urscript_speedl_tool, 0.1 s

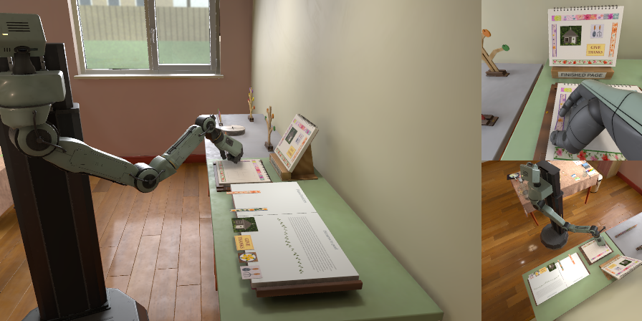R -42 558 1583, -8 82 56, 98 16 -9, 21, tips 19 25 148, 21 78 147, 8 53 88, -14 49 78. Base. Camera 559, 0 34 94, 100 -1 0

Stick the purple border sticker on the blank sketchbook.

speedl(in_tool([0.002, -0.020, -0.001, 0.00, 0.00, 0.00]), a=5)
rq_move(206)
set_thumb([0.004, 0.032, 0.001])
set_index([0.009, -0.026, 0.006])
set_middle([0.000, 0.000, 0.000])
set_ring([0.000, 0.000, 0.000])
set_base([0.000, 0.000, 0.00])
